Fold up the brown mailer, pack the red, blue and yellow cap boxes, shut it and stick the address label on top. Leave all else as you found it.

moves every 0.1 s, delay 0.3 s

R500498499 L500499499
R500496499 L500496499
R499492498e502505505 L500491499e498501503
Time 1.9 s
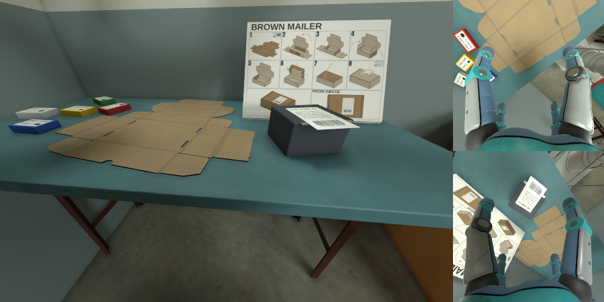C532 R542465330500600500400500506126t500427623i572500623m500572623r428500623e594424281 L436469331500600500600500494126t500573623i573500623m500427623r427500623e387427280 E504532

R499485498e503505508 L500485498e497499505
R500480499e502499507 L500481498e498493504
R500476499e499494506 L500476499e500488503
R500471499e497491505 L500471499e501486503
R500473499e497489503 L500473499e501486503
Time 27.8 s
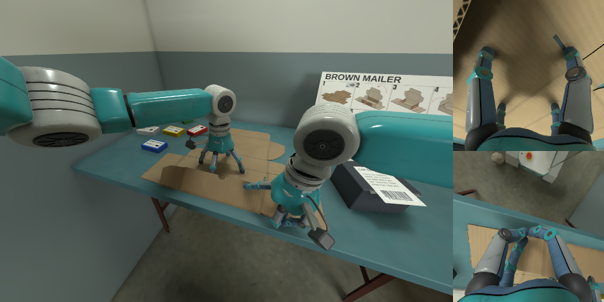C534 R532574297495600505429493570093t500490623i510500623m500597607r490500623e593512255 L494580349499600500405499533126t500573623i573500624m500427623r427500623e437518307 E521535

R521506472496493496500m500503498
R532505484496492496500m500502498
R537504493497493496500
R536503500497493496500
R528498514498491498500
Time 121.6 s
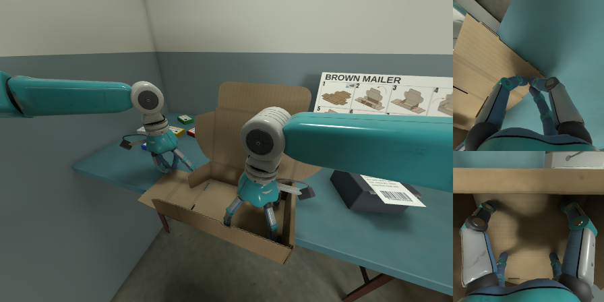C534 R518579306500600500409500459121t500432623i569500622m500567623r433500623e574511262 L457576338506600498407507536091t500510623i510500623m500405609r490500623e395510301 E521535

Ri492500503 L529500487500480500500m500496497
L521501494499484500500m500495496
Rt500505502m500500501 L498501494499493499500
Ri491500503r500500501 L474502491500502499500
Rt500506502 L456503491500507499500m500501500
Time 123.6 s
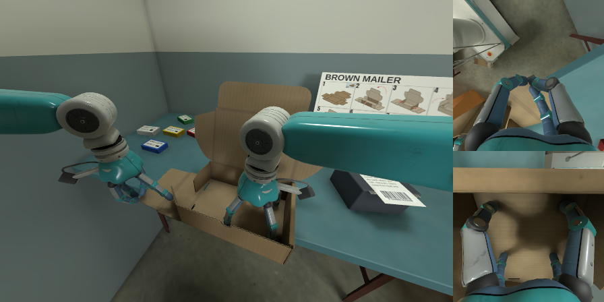C534 R518579306501600500409500459120t500434623i568500623m500567623r433500623e573510263 L447576319506600498404507529093t500510623i510500623m500403608r490500623e380507290 E521535

L531500487500515500500m500501500
L519500485500511499500m500499499
Rt500506502 L500494501498498496500m500496497
Ri487500503m500498501 L482486520497484494500m500496497
L470481520497478494500m500496497
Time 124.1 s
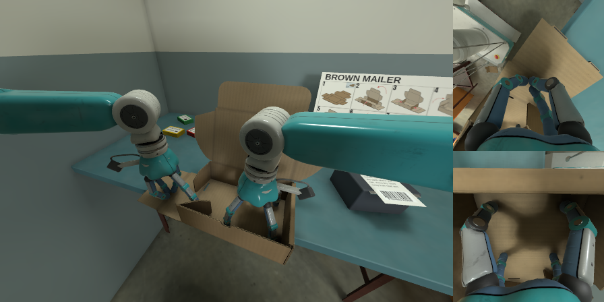C534 R518579306501600500409500459120t500434623i568500623m500567623r433500623e573510263 L464576317506600496416507553090t500510623i510500623m500406609r490500623e393513298 E521535

L468480511498478495500
Ri487500503 L479487504499486497500m500500499
L493496501499495499500m500501501
hold
L500499501
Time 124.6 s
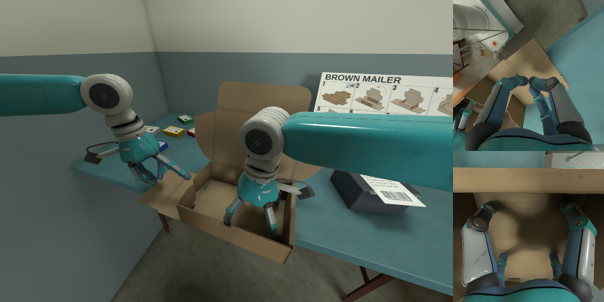C534 R518579306501600500409501459120t500434623i567500623m500567623r433500623e573510263 L452568323517598496404517524095t500510623i510500623m500401606r490500623e381505293 E521535

Rt500505501
hold
L497501496500497500500
Rm500497501 L490504487501491498500
L483508478501483497500
Ri486500504 L478510470500477496500e473500463
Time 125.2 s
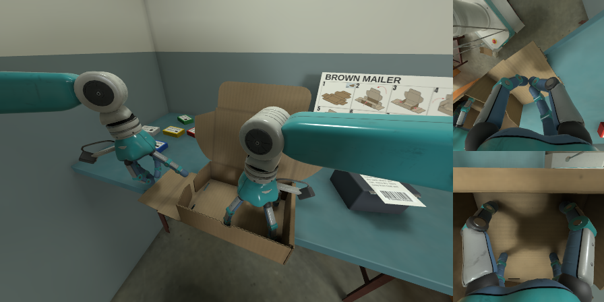C534 R518579306501600500409500459120t500434623i567500623m500567623r433500623e573510263 L452568323517598496404517522095t500510623i510500623m500401606r490500623e380505292 E521535

Rr501500501 L475512465500474495500
L474513464501473495500
L475512464501473495500
L475512464501474495500
Rt500504501 L476517467500475496500
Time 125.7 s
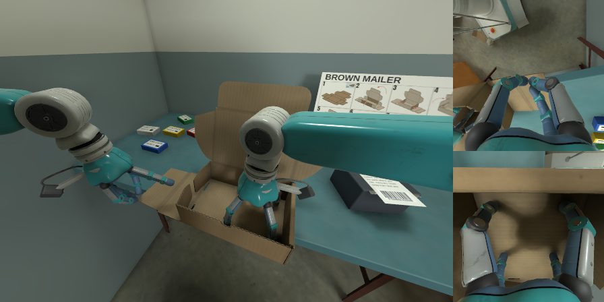C534 R518579306501600499409500459119t500434623i567500623m500567623r433500623e573510263 L440574306524597507405525480095t500510623i510500623m500401606r490500623e365503271 E521535

Ri487500503 L480528473500479497500
Rt500503501 L487538482500485498500
Rm500498501 L495544494500493499500
Rr502500500 L504540505
Ri487500502 L513524517500500500500
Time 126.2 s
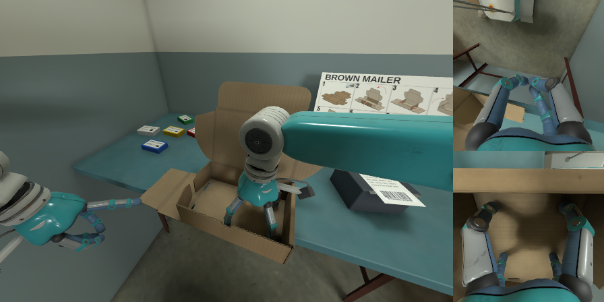C534 R518579306501600499409500459119t500434623i567500624m500566623r433500623e573510263 L430585291526595518422532447095t500510623i510500623m500401606r490500623e360505247 E521535

Rt500502501 L518506524500501500500
L515490523499503501500
L509477519498505502500
Rr500500501 L505466515497507502500
Rt500502500r499500500 L505460513496508502500m500501500
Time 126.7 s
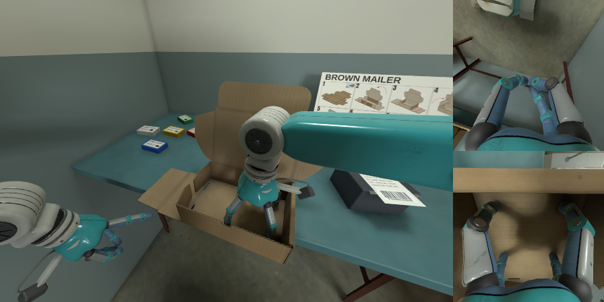C534 R518579306501600500409500459119t500434624i566500623m500566623r434500623e573510263 L435597299526595518423532445095t500510623i510500623m500401606r490500623e367516253 E521535

Ri489500502 L510461515496508500500m500500499
L517464517495508498500m500500499
Rt500501501 L523468518493508495500m500499499e509496528
Ri489500503m500499501 L528473517491507493500m500496497
Rm500499500 L532477515489507491500
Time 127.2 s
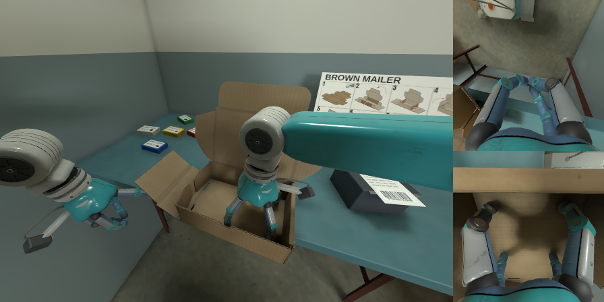C534 R518579306500600500409500459119t500434623i566500623m500566624r434500623e573510263 L439580306526596509416527453091t500510623i510500623m500405609r490500623e366507268 E521535

Rt500501500i490500503 L533480511489506490500m500495496
L530485506490504491500m500495495
Rm500499500 L523491502492502494500m500495495
Rm500500501 L512496500495501497500m500497497
Ri491500502m500501500
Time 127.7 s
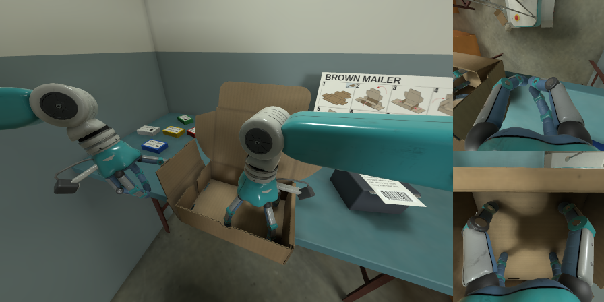C534 R518579306501600499409500459119t500434623i566500623m500566623r433500623e573510263 L455567313540591488415532458093t500510623i510500623m500403607r490500623e375510281 E521535

hold
Lm500499499
Rt500501500 Lm500501500
Rt500501500i492500503 Lm500501501
Rt500500501 L499500501m500501501
Rt500500501 L499501501m500498499
Ri492500502 Lm500498498
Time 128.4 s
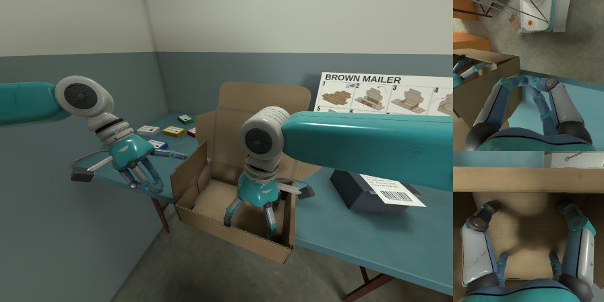C534 R518579306500600499409500459119t500434623i566500623m500566623r433500623e573510263 L460565313544588482416533457093t500510623i510500623m500403607r490500623e377512283 E521535

Lm500499499
Rt500500499 Lm500501501
Ri493500502r499500500 L501499501t500506500i507500500m500521513r494500500
L507495502499500497500t500518500i521500500m500582511r479500500
L514491502497500493500t500527500i529500500m500579506r472500500
L519492502496500491500t500523500i528500500m500556492r472500500
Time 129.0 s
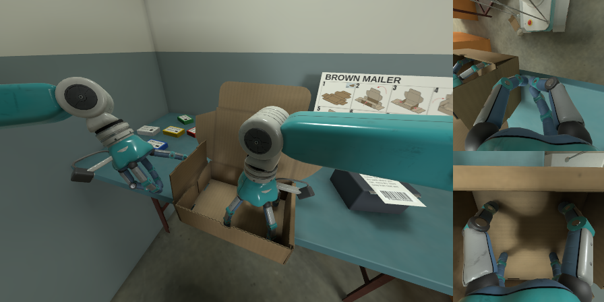C534 R518579306501600499409500459120t500434623i566500623m500567623r434500623e573510263 L460566314544588482416533457092t500511623i511500623m500406610r489500623e377512283 E521535

Rt500499500i494500502 L522496502496500490500t500518500
L524499502497500491500i511500500m500492503
L523501502497500492500i508500500m500477508
L524501502497500492500i507500500m500476507
L525501501497500493500i507500500m500483503
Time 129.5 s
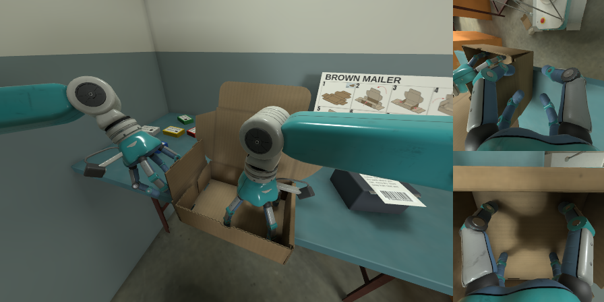C534 R518579306500600499409500459120t500433623i566500623m500567623r434500623e573510263 L469563314556580478421542455045t500541623i541500623m500483615r458500623e382517284 E521535

Rt500501500i494500501 L517501500498500496500i506500500
Li501500500m500490501
Li497500500m500492501
Ri495500502r498500500 Lm500493501
Rt500500501 L501501500t500497500m500500501r503500500
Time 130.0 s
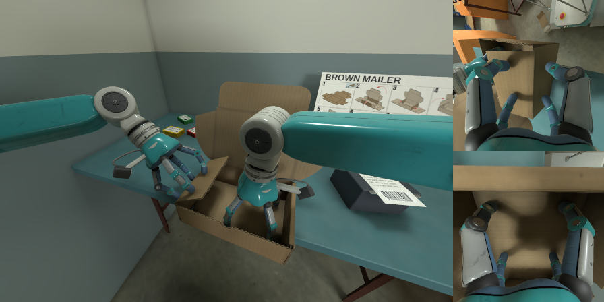C534 R518579306500600499409500459120t500433623i566500623m500567623r434500623e573510263 L479563315565572474427549453071t500544623i548500623m500460623r456500623e388521285 E521535

L505502502501500504500t500489500i490500500m500511500r511500500
L510503505503500509500t500488500i488500500m500512500r512500500
Rt500501500 L510505506505500515500t500487500i488500500m500512500r512500500
L510507506507500519500t500495500i488500500m500512500r499500500
L509509504508500518500t500502499i488500500m500513500
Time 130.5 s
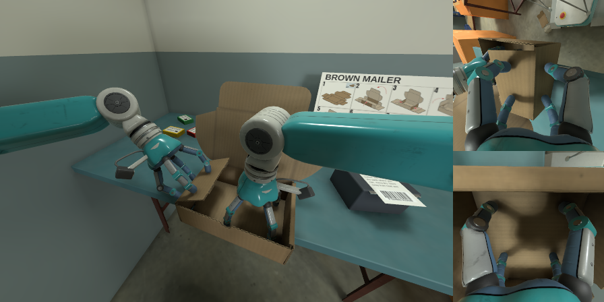C534 R518579306501600499409500459121t500433623i566500623m500567623r433500623e573510263 L481564316562574475425547454065t500537624i541500623m500459623r461500623e390521288 E521535

Rr500500501 L506510502507500516500i488500500m500513500
Rr501500500 L502511501505500512500i487500500m500513500
Ri496500502 L499513501503500509500t500491499i492500497m500508497r511500498
L498515500502500508500t500491498m500505496r511500498
L497515501503500507500m500503496
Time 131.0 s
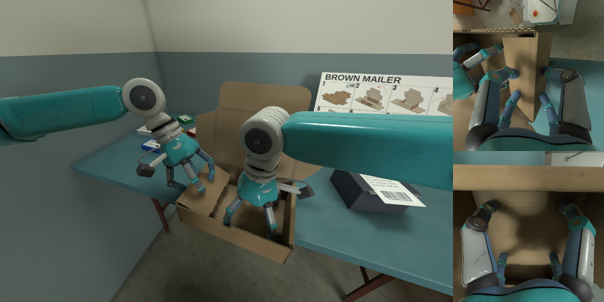C534 R518579306500600499409500459121t500433623i566500623m500567623r432500623e573510263 L483568318536592486413528458048t500535623i526500624m500474624r462500623e399519297 E521535

L497514501502500505500t500495499i496500498m500504498r505500499
L497513500501500504500t500496499i495500498m500505498r505500499
Rr502500501 L497512501t500494499i491499497m501508498r507499499
L495514501t500494499i490499496m501510497r508499498
Rt500502501 L494516501t500492498r511500497
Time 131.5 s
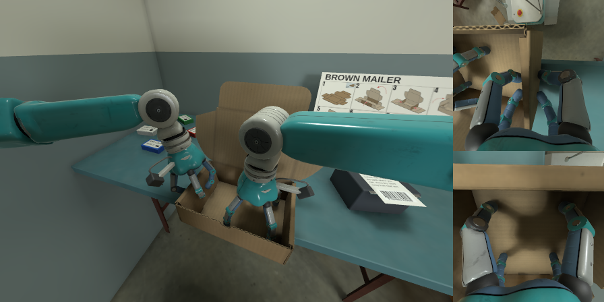C534 R518579306501600499409500459121t500433623i566500623m500567623r432500623e573510263 L482575319525596490410519460034t500527621i520500621m500480620r472500621e403520298 E521535

Ri497500501 L493517502t500492498i488500496m500512496r512500497
Rr503500501 Lt500491497i487500495m500513495r513500496
Rm500499500 L492513502t500491497i485500494m500515494r514500496
Ri498500501 Lt500490497i484500493m500516493r515500495
Rr504500501 L491513502t500490496i483500492m500517492r516500494
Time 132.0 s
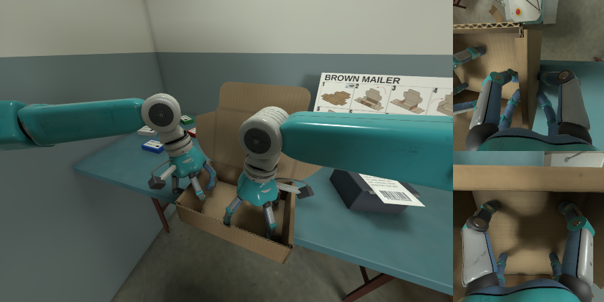C534 R518579306501600499409500459120t500433623i566500623m500567623r432500623e572510263 L482576319526596490410520460032t500524621i521500621m500479621r473500621e402520298 E521535

L491512502t500489496i481500492m500518492r517500494
L491511502t500488495i480500491m500519491r519500493
Ri499500501 L491510502t500487495i479500490m500520490r520500492
Rr504500501 L491509502i478500489m500522489r521500491
Rt500502500 L491508502t500486494i477500488m500523488r522500490
Rr504500501 L491507502t500485493i476500487m500524487r523500489
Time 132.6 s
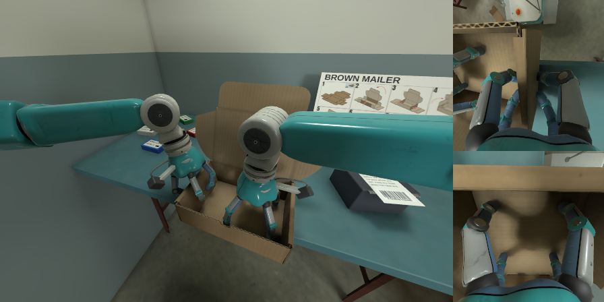C534 R518579306501600499409500459120t500433623i566500623m500567623r432500623e572510263 L482576319526596490411520460031t500524621i521500621m500479621r473500621e402520298 E521535

Li475500486m500525486r524500489
Rr504500501 Lt500484492i474500485m500526485r525500488
Ri499500501 Lt500483492i473500484m500527484r526500487
Rm500501500r505500501
Rm500501500 Lt500482491i471500482m500529482r527500485
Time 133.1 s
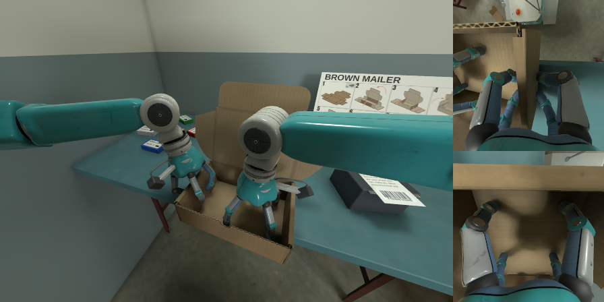C534 R518579306500600499409500459120t500433623i566500623m500566623r433500623e572510263 L482576319526596490411520460031t500523621i521500621m500479621r474500621e402520298 E521535

L492506502
Ri499500500 L493504502
Rm500499500 L494502501i473500484m500527484r524500488
L494500501t500487493r522500488
Rt500501501 L495498501t500490494i477500486m500523486r519500489
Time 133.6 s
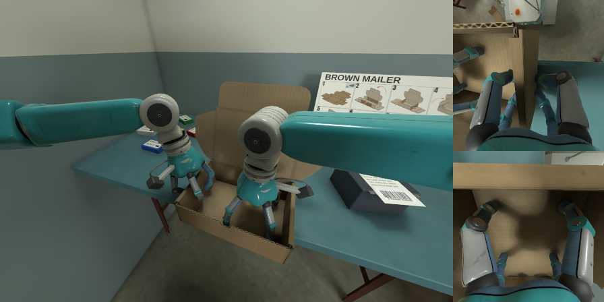C534 R518579306501600499409500459121t500434623i567500623m500567623r433500623e573510263 L481576319525596490410519460022t500518619i518500619m500483619r480500619e402520297 E521535

Ri499500501 L497495501t500491496i482500490m500518490r518500491
L497494501t500489495i479500488m500521488r521500489
Li479500487m500521487r521500488
Rr504500502 Lt500489494i478500485m500522485
Rm500498501 Li477500483m500523483
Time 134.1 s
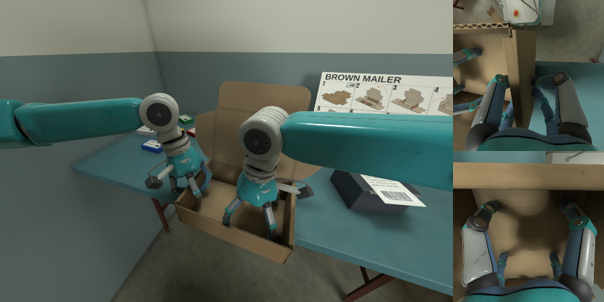C534 R518579306501600500409501459121t500434623i567500623m500567623r434500623e573510263 L480576319523597490410518460012t500513618i512500619m500488619r484500619e402519297 E521535

hold
Rr503500501 Lr519500488
Rt500501500i498500501
R502504498t500494500i504500501m500505501r496500501
R502493498t500493500i505500501m500506501r495500501
R498480500501501503500t500493499i506500500m500506500r494500500 Lm500524482r518500489
R488469504503501507500i503500500m500502499
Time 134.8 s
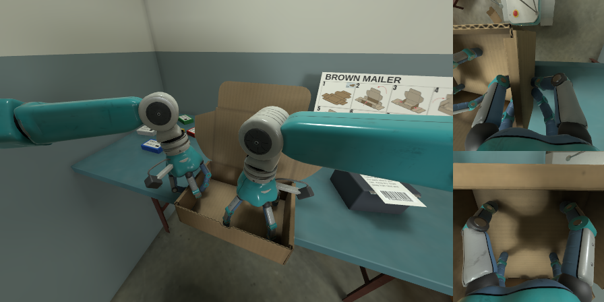C534 R518578306500600500409500459126t500430624i569500623m500570624r432500624e573510262 L480576319523597490410517459011t500513618i512500620m500488620r485500618e401519297 E521535

R478469507505500512500t500501500m500499500r499500499 Lm500523483
R469475511507500517500i499500500 Li478500484
R465481513508500520500
R463484513508500521500
R469490511507500518500
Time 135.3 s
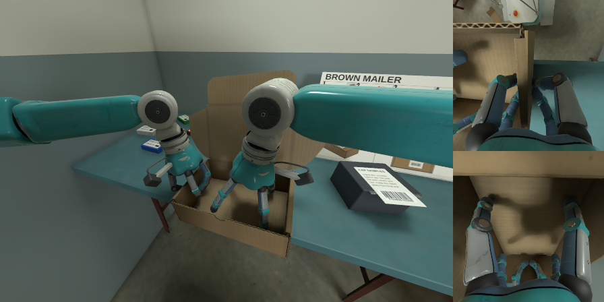C534 R507565310479597509410484459126t500427623i573500624m500573624r428500624e576508263 L480575319524597490410518460011t500513618i511500619m500489619r485500619e401519297 E521535

R482502506504500510500
R493509502
R498507500501500501500
hold
L500498499
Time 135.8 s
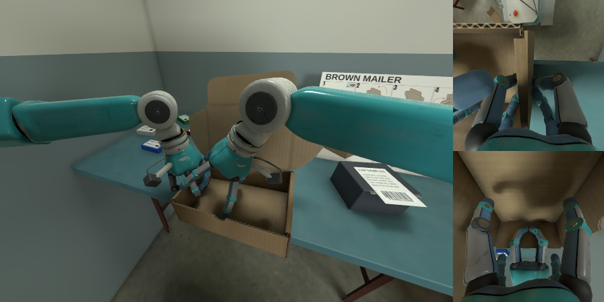C534 R495564314459590516415469457126t500427623i573500623m500573624r428500623e573513261 L480575319524597490410518460011t500513618i511500619m500489619r485500619e401519297 E521535

hold
L500499499501500500500t500494497i483500489m500518488r514500493
L501499499502500503500t500497499i487500492m500514491r509500496
L502500498502500505500t500499500i490500494m500511493r506500497
L503500499502500506500t500499500i492500496m500509495r504500499
L502500499502500505500t500501500i493500496m500508495r502500499
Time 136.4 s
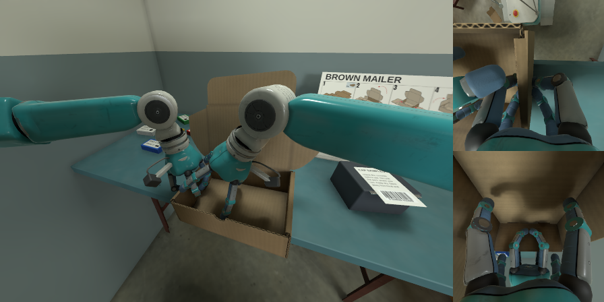C534 R495565314459590516415469457126t500427623i573500623m500573624r428500623e573513260 L480575319522597491410516460011t500514619i511500619m500489619r485500619e402519298 E521535

L501499499502500503500i494500497m500507496r501500500
R500499499 L500499499i494500497r500501500
Lt500501501i495500497m500506497
Li496500498m500505497r499500500
hold
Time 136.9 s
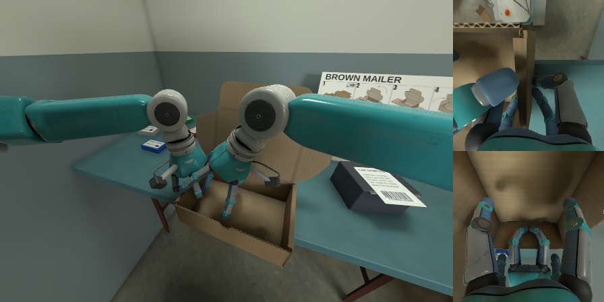C534 R495565314459590516415469457126t500427623i573500623m500573624r428500623e573513260 L481576319514599495409511460014t500515619i512500620m500488619r484500619e405519300 E521535

Li497501498m500504498r499501500
L499498499i497501498r500501500
L499498498t500496500i494501498m500507498r503501500
Lt500496499i494501498r503501500
Li494501498r503501499
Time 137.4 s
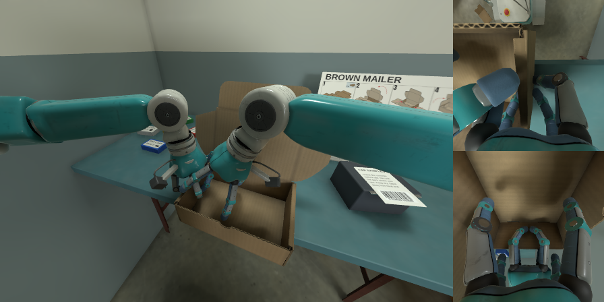C534 R495565314459590516415469457126t500427623i573500623m500573624r428500623e573513260 L481575319514599494409511460015t500516620i512500619m500488619r483500620e405519300 E521535

Li494501497r503502499
Li494502497r503502499
R499502499 Li494502497r503502499
R499506499 Li494502497r503502499
R500509499 Li494502497m499507496r503502499
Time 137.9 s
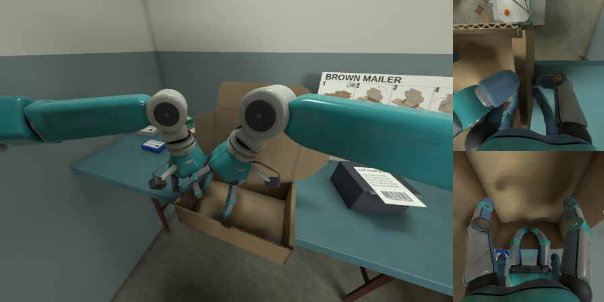C534 R495565314459590516415469457126t500427623i573500623m500573624r428500623e573513260 L481575319514599494409511460013t500515621i512500620m500489620r483500620e405519299 E521535

R501510499500500499500 Li494502497m499507496r503502499
R502509499499500498500 Li494502497m499507496r503502499
R503511498 Li494503497m499507496r503503499
R503513497m500496501 Li494503497m499506496r503503499
R504514497499500497500 Li494503497m499506496r503503499
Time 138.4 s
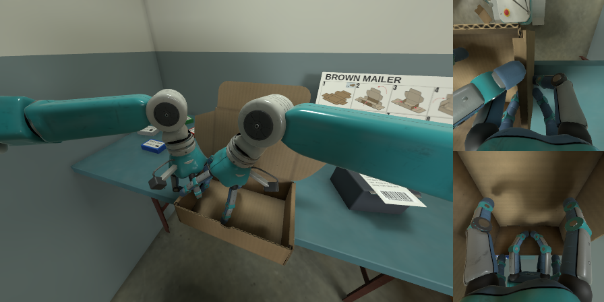C534 R495568314459590517415469457126t500427623i573500623m500576622r425500622e572515260 L480575319514599495409511460013t500515621i512500620m500489620r483500620e405519300 E521535

Rm500492503r507500503 Lt500496498i495503498m499505497r503503499
R502508499498500496500m500489505r510500505 Li496503498m499505498r503503499
Rm500487505r511500505 Li496503498m499505498r503503499
Rm500485506r513500506 Li496503498m499505498r504503499
Rm500484506r514500506 Lt500495498i494503497m499506497r505503498
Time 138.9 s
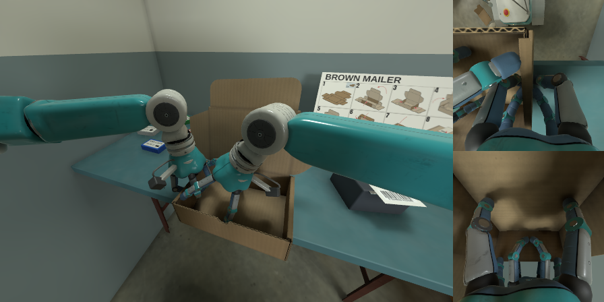C534 R496571314458589517415469457126t500427623i573500623m500580619r420500620e573516259 L480575319514599495409511460013t500516621i511500620m500489620r483500620e405519300 E521535

R503503498m500482507r516500506 Lt500490495i487504492m498513492r512504494
R505498498498500496500m500481508r517500507 Lt500488494i485504491m498515491r514504493
R507486497498500494500m500481507r518500506 Li486504491m498515491r514504493
R507469496498500494500m500499501r502500501 Li485504491m498515491r514504493
R517465489497500493500m500507498r494500498 Li486504491m498515491r514504493
R528468482496500491500m500509497r491500497 Li486504491m498514491r514504493
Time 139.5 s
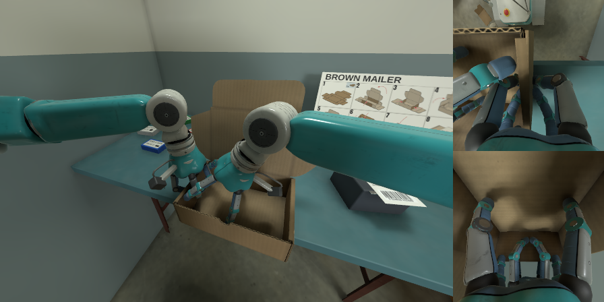C534 R498568313462591515414471457123t500427623i573500623m500564626r435500626e574514259 L481575319514599494409511460011t500514620i511500620m500490620r484500620e405519299 E521535

R535472478496500489500 Li486504491m498514490r514504492
R537474477495500489500 L500499500t500489494i486504492m498514491r514504493
R539479477495500489500 L503499507i486504491m498514491r514504492
R541483477496500490500 L507498516i486504491m498514491r514505492
R543485477496500490500 L510498523500499500500t500489493i486504491m498514491r514505492
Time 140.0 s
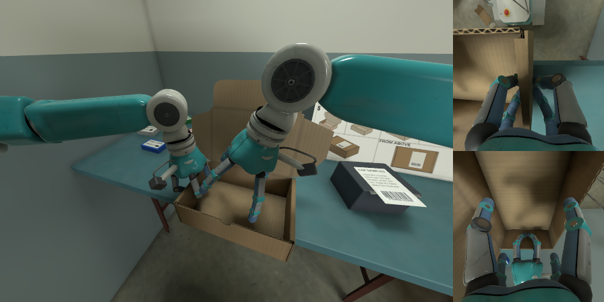C534 R514552304478597509410484459126t500427623i573500623m500572624r428500624e587506262 L481575319514599494409511460011t500514620i510500620m500490620r484500620e405519299 E521535

R543486477496500490500 L512499528500498500500i486505491m498514491r514505492
R537488479496500492500 L512499531i486505491m498514491r514505492
R530490483496500493500 L513498532500499499500i486505492m498514492r514505493
R518494490 L513498531500499499500i486505492m498513492r514505493
R506497496499500498500 L513499531i486505492m498514492r514505493
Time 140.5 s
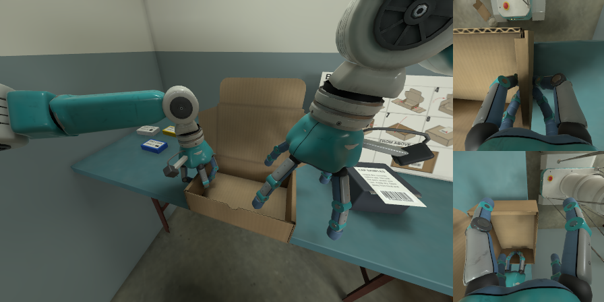C534 R537544291496600502408497460126t500427623i573500623m500572623r428500623e603499257 L486576332514599494410510459011t500514620i510500620m500490620r484500620e414517305 E521535

L513499531500499500500i486505491m498514491r514505492
L513498530500498500500i486505491m497514491r514505492
L511498527i486505491m497513491r514505492
L509498522i486505492m497513492r514505493
L505499513i486505492m497513492r514505493
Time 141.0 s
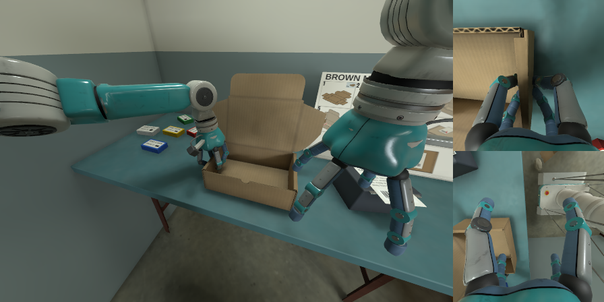C534 R542543289500600500408500460126t500427623i573500623m500572623r428500623e605498256 L493575350514599494411510456011t500514620i510500620m500490620r484500620e428513310 E521535

Li486505491m497513492r514505492
Li486505491m497513492r515505492
Lt499489493i486505491m497513492r515505492
L500498499t500490494i488504493m498511493r513504493
Lt500496498i495502498m499505498r505502498
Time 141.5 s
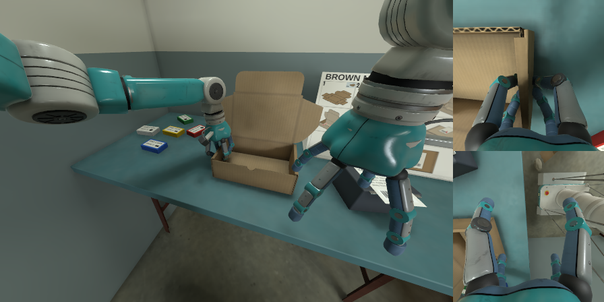C534 R542543289500600500408500460126t500427623i573500623m500572623r428500623e605498256 L496576356514599494411510456011t500514620i510500620m500490620r484500620e435510312 E521535

Lt500501500i501500500m500499500r499500500
L500497499t500502500i502500500m500498500r498500500
Lt500503500i503500500m500497500r497500500
L499497500t500503500i503500500m500497500r496500500
L499496500t500513502i516500501m500484501r487500502
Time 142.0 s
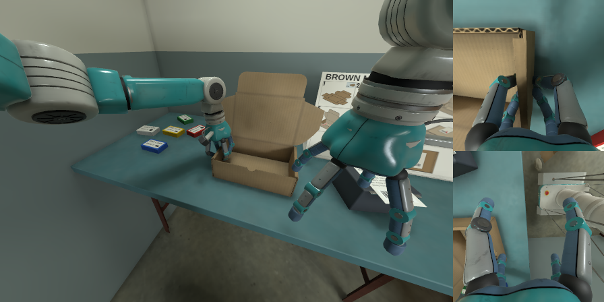C534 R542543289500600500408500460126t500427623i573500623m500572623r428500623e605498256 L496575356514599494411510456015t500516620i512500621m500488621r483500620e435510312 E521535

L499487499t500522503i525500502m500475502r478500503
L500477499t500527502i530500502m500470502r472500502
L500467499t500528501i531500501m500469501r470500501
L497461499t500522500i525500500m500474500r476500500
L481470497501500501500r486500500
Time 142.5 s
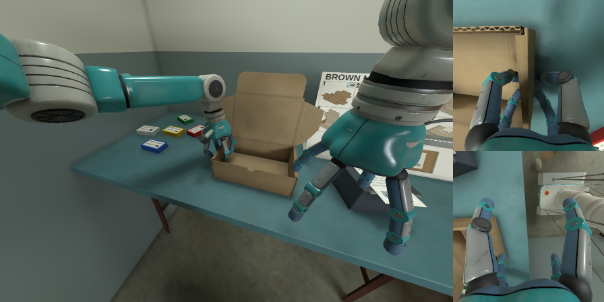C534 R542543289500600500408500460126t500427623i573500623m500572623r428500623e605498256 L496572356514599494411511456051t500534623i530500623m500470622r467500623e433509313 E521535

L462485495501500502500
L450497494500501502500m500497500
L447501494501501502500i502500500
L446503493501501503500
L446503493501501503500
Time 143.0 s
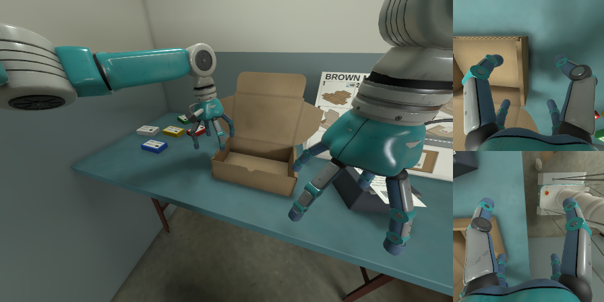C534 R542543289500600500408500460126t500427623i573500623m500572623r428500623e605498256 L482558355512599496410509457107t500560623i559500623m500440623r440500624e418506313 E521535

L446503494501501503500
L446503494501501503500
L446503494501500503500
L446503493501500503500
L446503493501501503500
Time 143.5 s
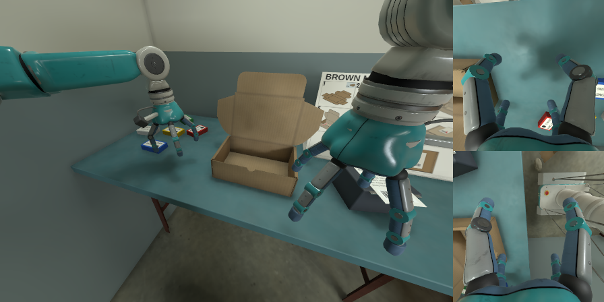C534 R542543289500600500408500460126t500427623i573500623m500572623r428500623e605498256 L454560352507600498409506458108t500560623i561500623m500439623r439500624e394504305 E521535

L446503493501501503500e469482481
L453502495501501502500
L461502496500501502500
L477501497500500502500
L492499499
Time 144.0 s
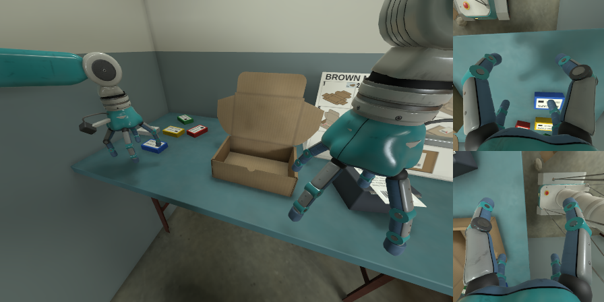C534 R542543289500600500408500460126t500427623i573500623m500572623r428500623e605498256 L425562348502600500408501460108t500560623i561500623m500439623r439500624e376496294 E521535

hold
hold
hold
hold
R500497499e502495501 L500497499
R500492499e502486502 L500492499e500496498
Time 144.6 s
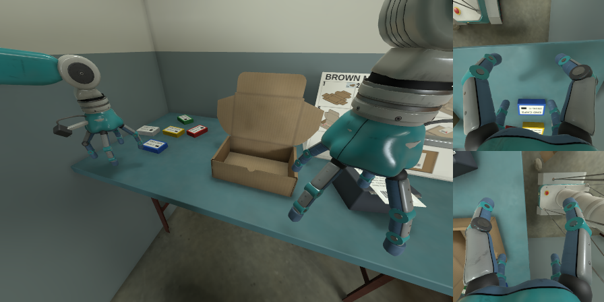C534 R542543289500600500408500460126t500427623i573500623m500572623r428500623e605498256 L416563347500600500408500460108t500560623i561500623m500439623r439500624e374494292 E521535

R500486499e502480501 L499486499e500492497
R500484500e502479501 L499484499e501491497
R500490499e501485501 L500490499e501496498
Re501494500
hold
